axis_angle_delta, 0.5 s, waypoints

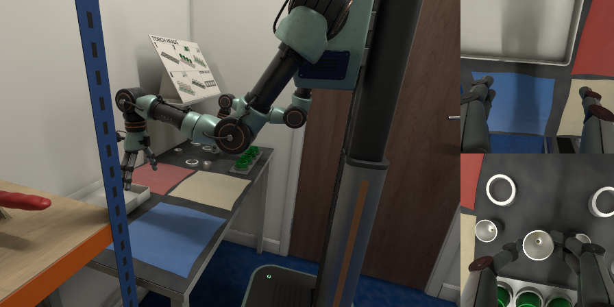R 489 -263 822, 22 5 -97, 22 -98 0, 38, tips 0 -27 146, 12 27 147, -12 28 147. L 544 238 875, 0 0 -100, 0 -100 0, 126, tips 0 75 145, 12 -74 147, -12 -74 147. Base. Camera 58 830 1216, 29 -89 -34, -95 -32 3

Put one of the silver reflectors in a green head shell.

right position: -7.0 3.5 1.0; rotation: 0.01 0.01 1.00 35.1; gripper: 2.3; thumb: 0.0 0.7 -0.2; index: 0.0 -0.5 -0.1; middle: 0.0 -0.5 -0.1
left position: 0.0 0.0 0.0; rotation: -0.02 -1.00 0.00 0.1
